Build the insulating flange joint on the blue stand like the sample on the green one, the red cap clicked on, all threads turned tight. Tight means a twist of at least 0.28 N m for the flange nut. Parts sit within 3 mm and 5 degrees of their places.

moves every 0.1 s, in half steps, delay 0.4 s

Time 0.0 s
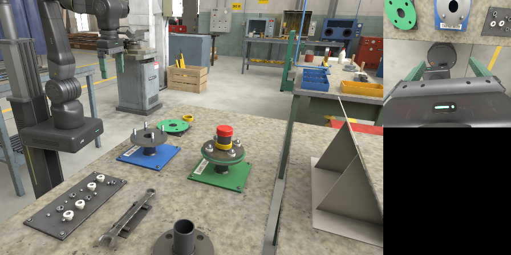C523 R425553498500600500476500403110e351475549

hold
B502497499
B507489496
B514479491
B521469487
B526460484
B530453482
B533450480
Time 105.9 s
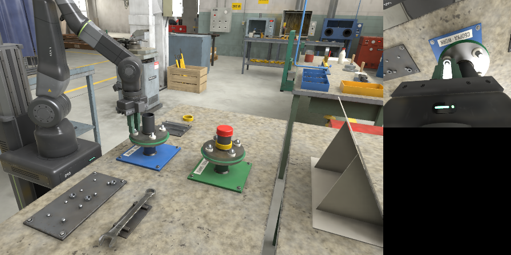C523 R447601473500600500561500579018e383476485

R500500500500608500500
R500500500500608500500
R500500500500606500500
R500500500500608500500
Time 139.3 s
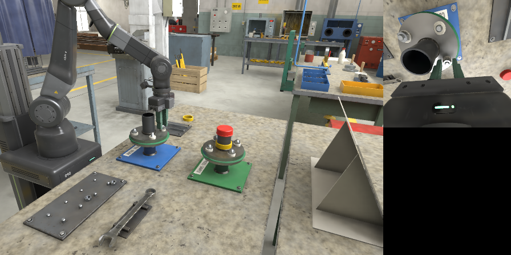C523 R472600484500600500549500587025e402481490

R500500498500576500500
R500500498500606500500
R498500498502616500500
R498500498502618500500
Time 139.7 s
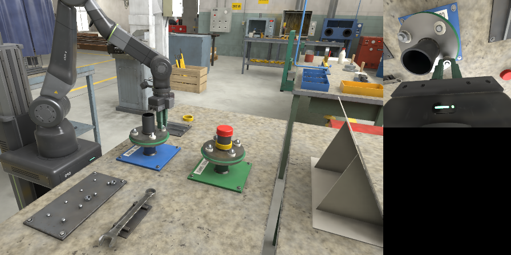C523 R472600484500600500551500586018e402481490

R498500498500616500500
R498500498500616500500
R498500498500618500500
R498500498500618500500
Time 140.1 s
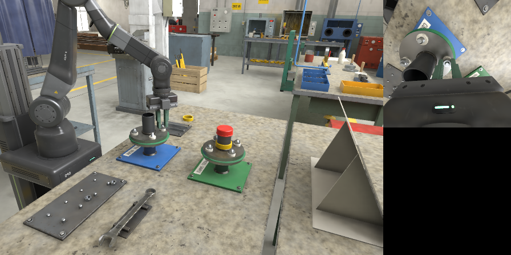C523 R472600484500600500597500523018e402481490

R498500498500618500500
R498500498500618500500
R496500499500616500500
R496500499500616500500
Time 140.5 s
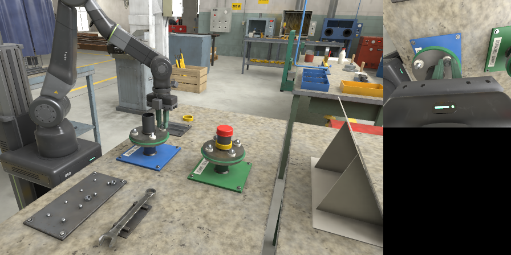C523 R472600484500600500579500439018e402481490

R496500499500618500500
R496500499500618500500
R496500501500618500500
R496500501500618500500
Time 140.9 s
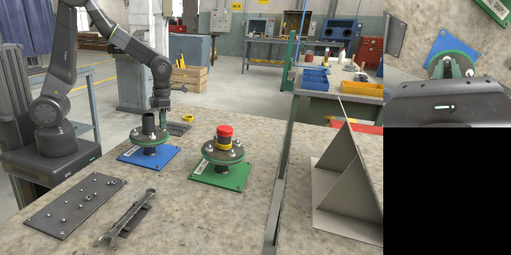C523 R473600484500600500502500400018e402481490

R496500501500616500500
R496500501500616500500
R498500500500618500500
R498500500500618500500
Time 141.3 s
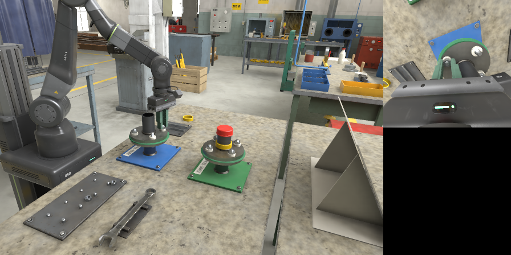C523 R472601484500600500422500437018e402482490

R498500500500618500500
R498500500500608500500
R498500500500592500500
R498500500500564500510
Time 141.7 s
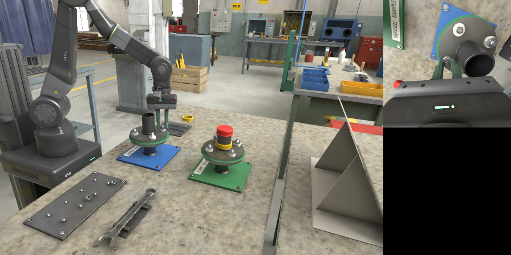C523 R472601484500600500402500521018e403482490

R498500500500528500507
hold
hold
hold
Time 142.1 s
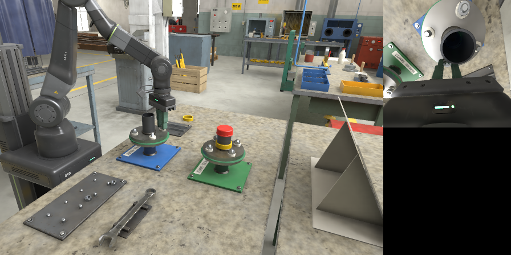C523 R472601484500600500444500583018e403482490

hold
R500498500500474498500
R500498500500426498500
R498498498500392500500
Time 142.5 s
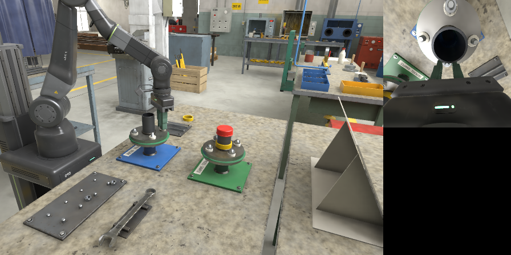C523 R472601484500600500449500586025e403482490

R498498498500384500500
R498498498500384500500
R498500500500382500500
R498500500500382500500
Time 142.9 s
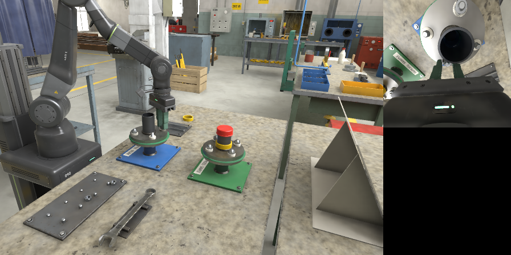C523 R472601484500600500421500562025e402481490

R498500498500384500500
R498498498500384500500
R498498500500382500500
R500500500500382500500
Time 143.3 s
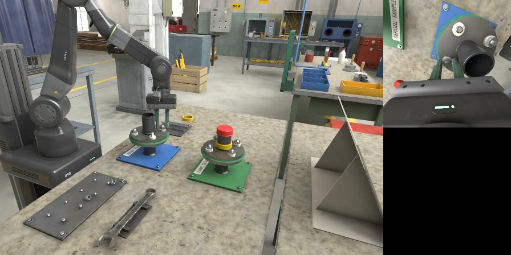C523 R472601484500600500403500477025e402481490

R500500498500382500500
R498498498500382500500
R498498500500384500500
R498498500500384500500
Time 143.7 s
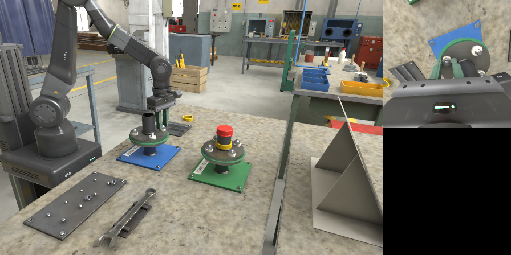C523 R472601484500600500458500409025e402481489

R498500498500382498500
R500500498500382498500
R498498498500382500500
R498498500500382500500
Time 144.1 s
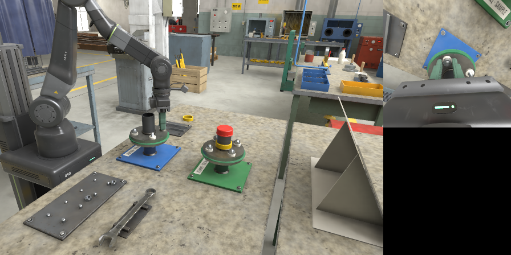C523 R472601484500600501544501410025e403482489

R500498500500384498500
R500500500500384498500
R498500498500382500500
R498500498500392500500
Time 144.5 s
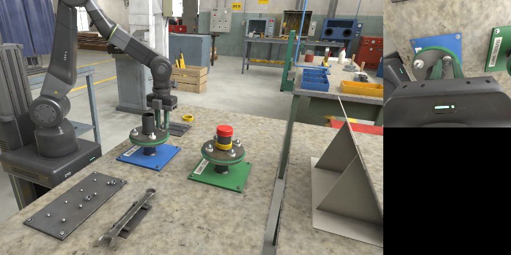C523 R472601484500600500598500479025e402481489

R498498498500408500500
R498498500500436500475
R498498500500472500500
hold
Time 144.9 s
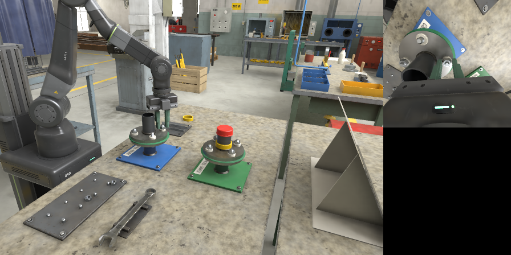C523 R472601484500600500578500563025e403482489

hold
hold
hold
R498500498500524498500
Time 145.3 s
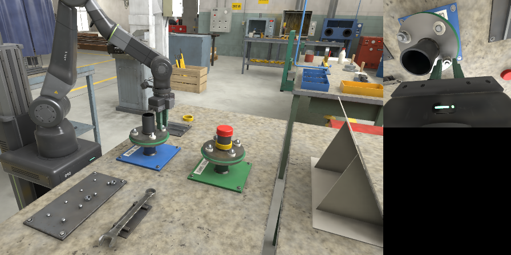C523 R472601484499600500549500587018e403482490

R498500498500570498500
R498500498500600500500
R498500498500608500500
R498500498500608500500
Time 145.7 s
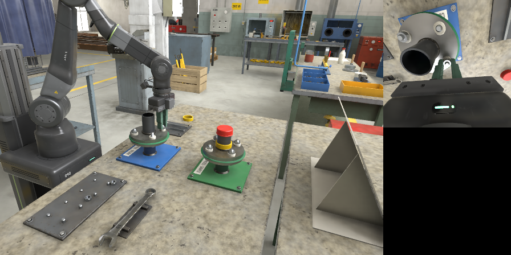C523 R472601484500600500555500583018e402481490

R498500498500610500500
R498500498500610500500
R498500498500608500500
R498500498500608500500
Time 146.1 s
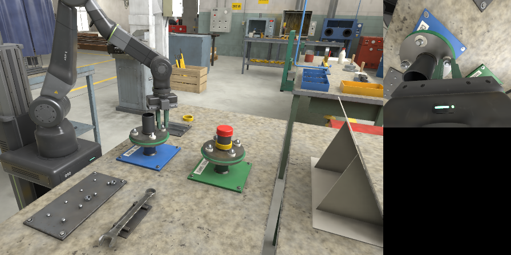C523 R472601484500600500598500519018e402481490

R498500498500610500500
R498500498500610500500
R498500498500610500500
R496500499500602500500
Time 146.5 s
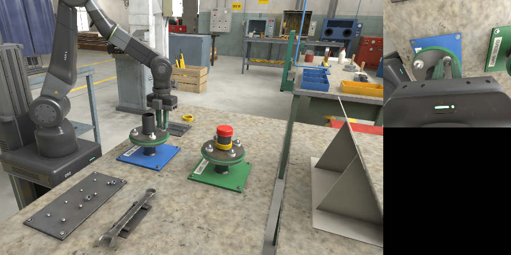C523 R472601484500600500580500440018e403482490

R496500499500588500500
R496500499500562500500
R496500501500530500500
hold
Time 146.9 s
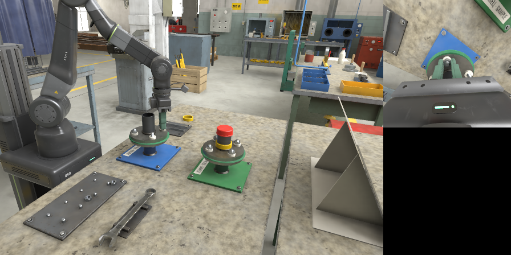C523 R473601484500600500511500401018e403482490

hold
R496500501500530500500
R496500499500560500500
R496500501500570500500
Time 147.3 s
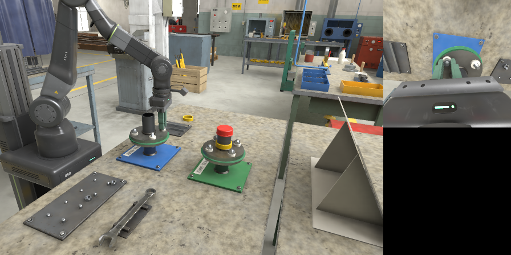C523 R473601484500600500481500402018e403482490

R496500501500572500500
R496500501500572500500
R496500501500570500500
R496500501500562500500
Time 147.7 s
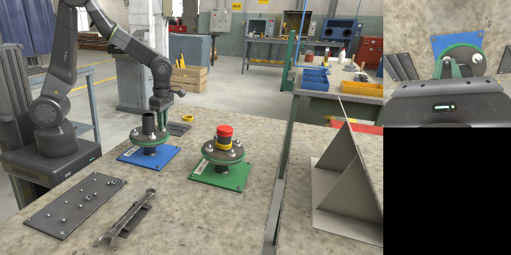C523 R472601484500600500448500415018e403482490

R496500501500552500500
R498500500500546500500
R498500500500546500500
R498500500500546500500
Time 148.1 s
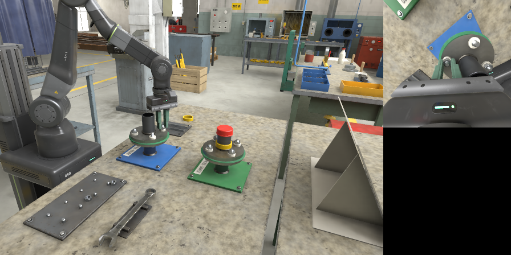C523 R472601484500600500412500452018e403482490

R498500500500544500500
R498500500500534500500
R498498500500496500500
hold
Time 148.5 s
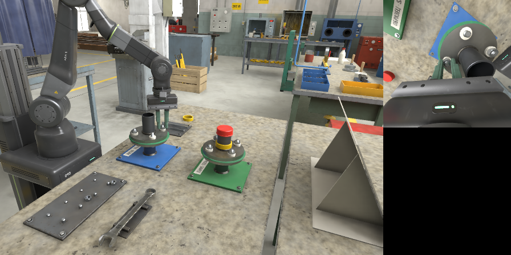C523 R472601484500600500401500485018e403482490

hold
hold
hold
R498498498500528500500
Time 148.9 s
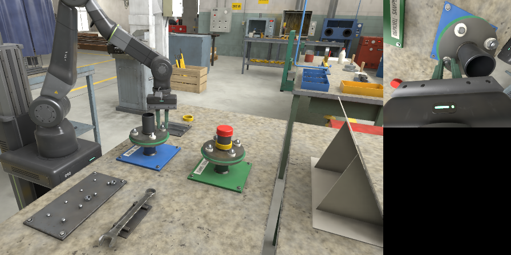C523 R472601484500600500400500492018e403482490

R498498498500552500500
R498498498500540500500
hold
hold
R498498500500504500510
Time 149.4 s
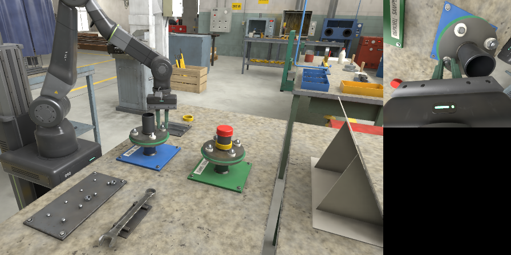C523 R472601484500600500400500505018e403482490

R498498500500504500506
hold
hold
R500496498
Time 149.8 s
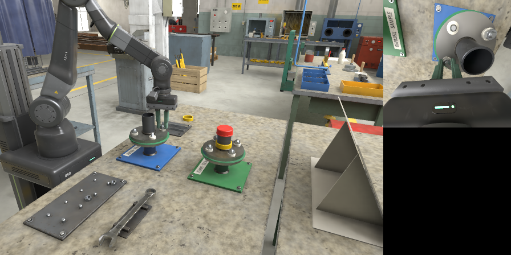C523 R472601484499600500401500516019e403482490

R500474498
R500446498
R496422493500502500500
R494410483500506500500
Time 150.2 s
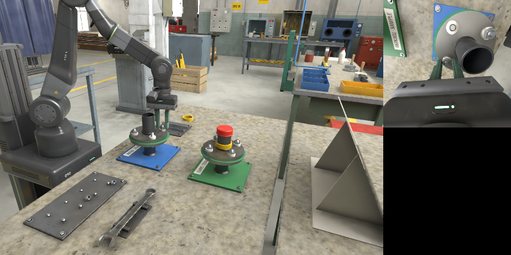C523 R472601484499600500401499517025e403482490

R483424461500506500500
R472450439500506500504
R459478419500506500500
R449498409500506500500
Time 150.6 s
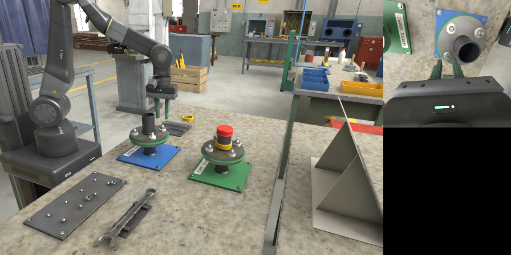C523 R472585482500600500402500519025e393479488

R444512406500508500500
R444522406500510500500
R444528408498508500500
R443532410498508500500
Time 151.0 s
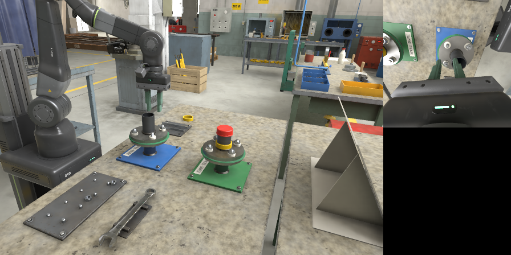C523 R464579466500600500403500524029e384477483

R443538412498508500500
R443542412498508500500
R446544414498508500500
R446546414498508500500
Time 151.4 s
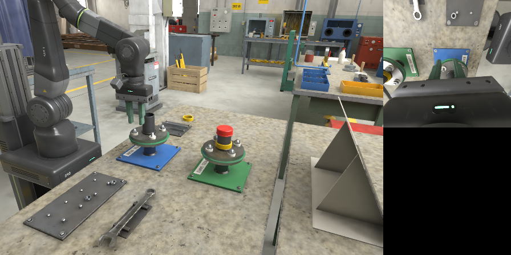C523 R451584446500600501405500530029e381476480

R444552418498508500500
R447558420498506500500
R450564423498506500500
R451568431
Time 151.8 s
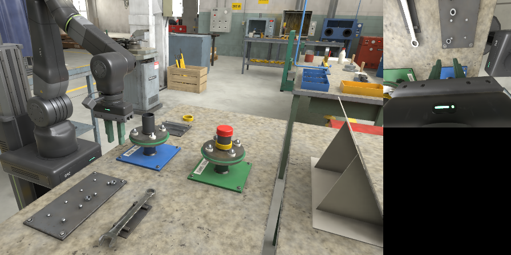C523 R439594427500600501407500536029e385477474

R462570449498502500500
R476566466
R488552484
R495534497
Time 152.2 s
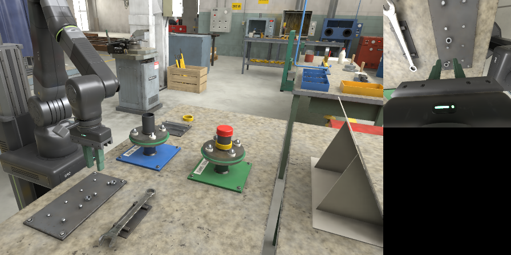C523 R427607410500600501408500540029e392481462

R498518502
R500510502
hold
hold
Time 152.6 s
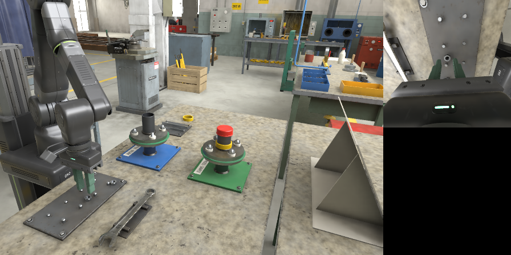C523 R424619405500600500409500541029e398485453

hold
hold
hold
R501500504
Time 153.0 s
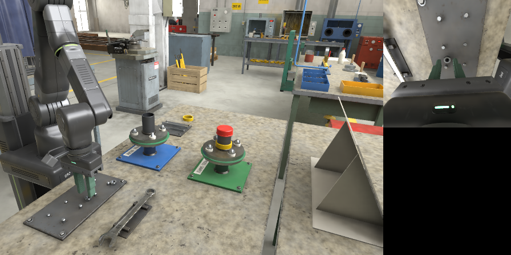C523 R424620405500600500409500541029e399485452

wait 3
R498516502500504500500
R498530502500506500500
R500526502
R500514502
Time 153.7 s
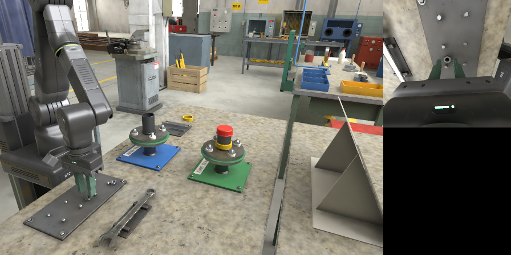C523 R424620406500600500409500541029e400485452

R498506502
hold
hold
R498498500500500500471
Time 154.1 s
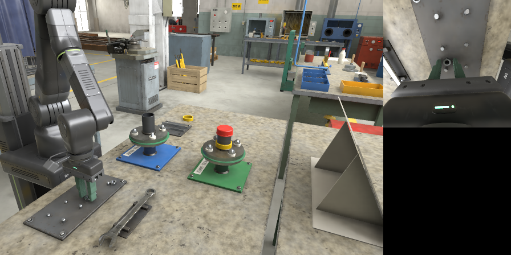C523 R424626406500600500410500543029e403488449

hold
hold
R500500502
hold
hold
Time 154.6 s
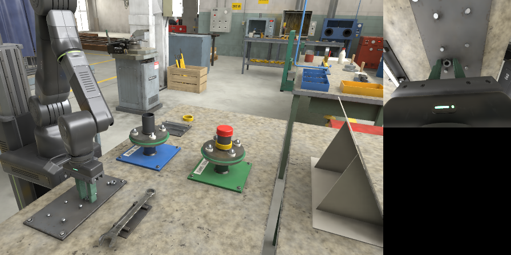C523 R424626406500600500410500543029e403488449

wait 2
R501474504500498500500
R502448510500490500500
R508434527500460500500
R514434544500430500500
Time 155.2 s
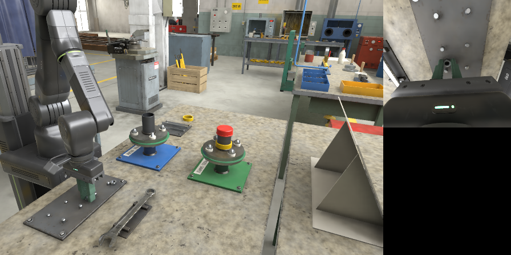C523 R424626406500600500410500543018e403488449

R517444556500416500500
R516454560500410500500
R514462560502410500500
R513468557502410500500
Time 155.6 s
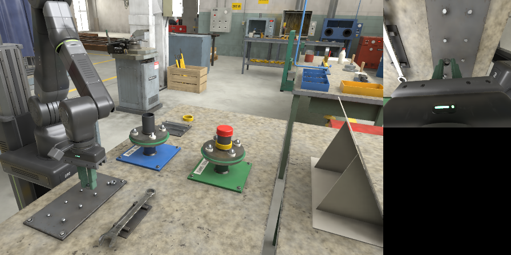C523 R426613411500600500401500515018e395482459

R510470555500410500500
R510472555500410500500
R510474553500410500500
R510476551500410500500
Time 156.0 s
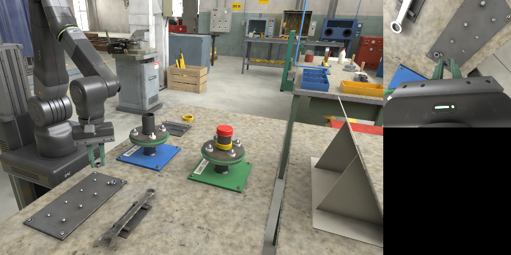C523 R430604424500600500414500448018e387478470

R508476552500410502500
R508476552502410502500
R510476551502410500500
R509478549500408500500
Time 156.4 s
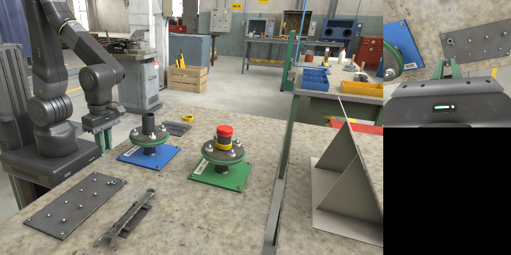C523 R432599436500600499467500405018e380476478

R509478549500408500500
R510478551502410500500
R510478553502410500500
R512478553500410500500
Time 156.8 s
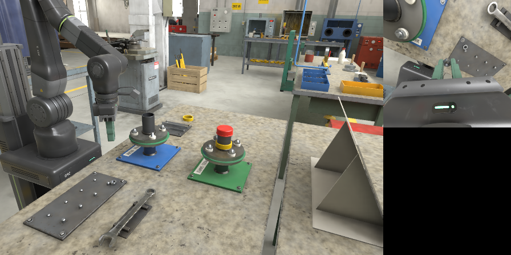C523 R434594447500600500536500407018e373475482

R512480553500410500500
R512480555502410500500
R515480556502410500500
R518480560500410500500
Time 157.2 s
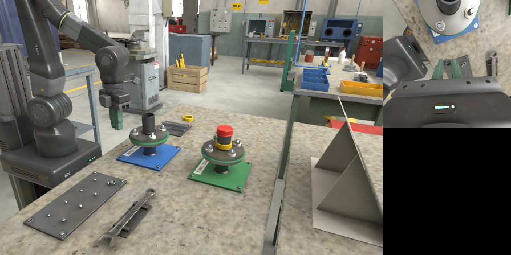C523 R437589459500600499588500452018e367475484

R522482563500410500500
R525486566502410500500
R534494568502412500500
R542506568500418500500
